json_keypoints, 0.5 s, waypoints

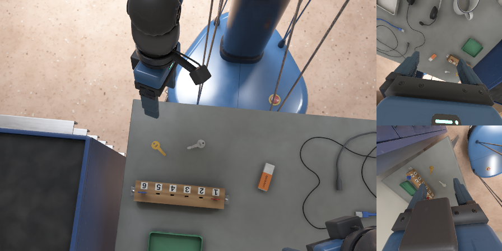R 292 -240 942, 33 0 -94, -90 30 -31, 69. L 540 41 1076, 6 -3 -100, 34 -94 5, 94. Camera 477 -168 1627, -19 -2 -98, -9 100 0
{"right": {"points": [252.4, -239.7, 1055.4, 331.9, -253.0, 956.0, 251.7, -226.1, 928.2]}, "left": {"points": [533.2, 44.4, 1196.2, 559.9, -12.4, 1079.1, 521.1, 94.7, 1073.8]}}

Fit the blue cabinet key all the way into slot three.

{"right": {"points": [288.3, -244.2, 1025.4, 376.9, -232.1, 937.0, 314.1, -254.7, 902.8]}, "left": {"points": [533.2, 44.5, 1196.3, 559.8, -12.3, 1079.2, 521.0, 94.7, 1073.9]}}
